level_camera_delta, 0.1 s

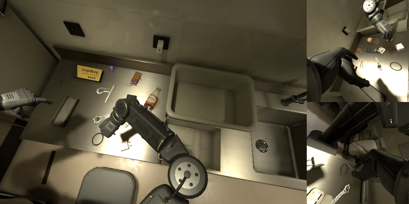R -163 672 133, -24 95 19, -63 -1 -78, 3, tips 14 28 104, 14 51 105, 5 38 52, -9 36 47, -18 35 43. L -386 514 176, 1 100 0, -76 1 -65, 48, tips 13 2 104, 13 -80 105, 5 -37 62, -9 -34 55, -18 -33 50. Base. Camera 1666, 4 92 38, 100 -5 0

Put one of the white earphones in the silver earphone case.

R508500497500500501497t500507498i501492497m500500500r500500500l500500500 L510498497500500501500t500500500m500500500r500500500l500500500 B505502500
